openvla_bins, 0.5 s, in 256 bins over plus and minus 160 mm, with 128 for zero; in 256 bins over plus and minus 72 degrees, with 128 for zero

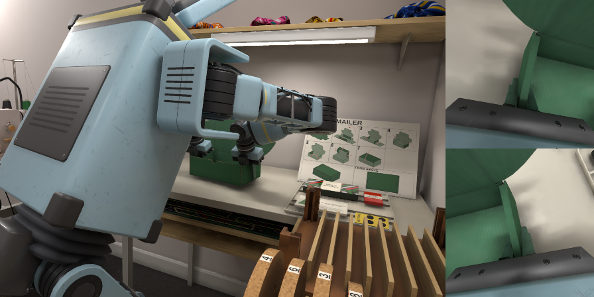R 111 104 1144, 19 85 50, 83 13 -54, 9. L -85 74 1270, 18 85 50, 83 14 -54, 9. Base. Camera 335, 5 -98 -17

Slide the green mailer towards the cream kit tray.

128 128 128 128 128 128 20 128 128 128 128 128 128 20 147 77 132
